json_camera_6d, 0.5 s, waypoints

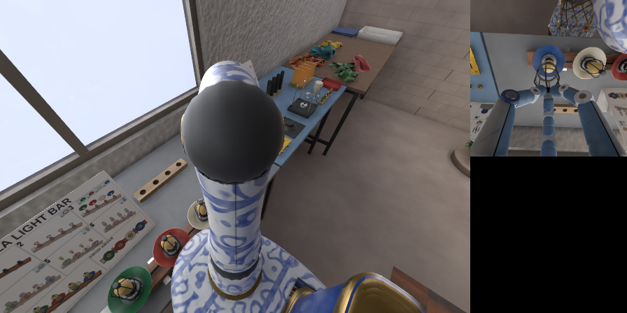R -23 -5 667, -1 64 77, -92 30 -26, 10, tips 0 -13 145, 10 5 146, -12 7 146. Base. Camera 1602, 0 -65 -76
{"arm": {"position": [-0.023, -0.005, 0.667], "rotation": [0.398, 0.707, -0.584, -0.917, 0.300, -0.262], "gripper": 0.010, "thumb": [0.000, -0.013, 0.145], "index": [0.010, 0.005, 0.146], "middle": [-0.012, 0.007, 0.146]}, "base": [0.000, 0.000, 0.000]}

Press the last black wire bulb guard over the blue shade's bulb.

{"arm": {"position": [-0.019, -0.002, 0.670], "rotation": [0.397, 0.703, -0.591, -0.918, 0.301, -0.258], "gripper": 0.000, "thumb": [0.000, -0.005, 0.142], "index": [0.000, 0.000, 0.141], "middle": [-0.002, -0.001, 0.140]}, "base": [0.000, 0.000, 0.000]}
